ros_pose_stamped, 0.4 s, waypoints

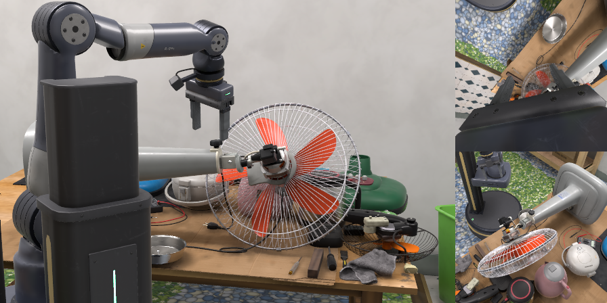R 125 -422 396, 21 -16 -96, 96 24 17, 77. Camera -1120 416 683, 79 -57 -22, -58 -82 1
pose: {position: {x: 0.1254, y: -0.4215, z: 0.3963}, orientation: {x: 0.616, y: 0.776, z: 0.001, w: 0.135}}
gripper: {position: 0.0771}

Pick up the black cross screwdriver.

pose: {position: {x: 0.0986, y: -0.4799, z: 0.3509}, orientation: {x: 0.776, y: 0.603, z: 0.040, w: 0.181}}
gripper: {position: 0.0702}
